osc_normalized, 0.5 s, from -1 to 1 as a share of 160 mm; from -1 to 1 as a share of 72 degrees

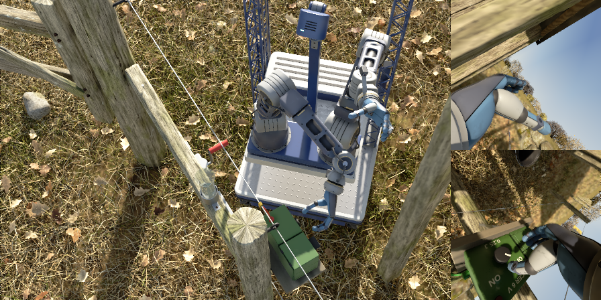R 627 110 906, 59 -74 -32, 63 67 -38, 48, tips 13 9 104, 17 69 105, 3 70 105, -10 70 102. L 493 225 1357, 83 -33 45, -33 -94 -8, 81, tips 13 10 103, 18 -89 104, 3 -89 105, -11 -90 102. Camera 1373 213 2888, -42 -20 -89, -27 96 -9

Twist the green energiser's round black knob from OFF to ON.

[0.053, -0.185, -0.125, -0.109, 0.013, 0.014, -0.20, 0.000, 0.000, 0.000, 0.000, 0.000, 0.000, 0.000, 0.000, 0.000, 0.000, 0.000, 0.000, 0.000, 0.000, 0.000, 0.000, 0.000, 0.000, -1.00, 0.000, 0.000, 0.000, 0.000, 0.000, 0.000, 0.000, 0.000, 0.000, 0.000, 0.000, 0.000]
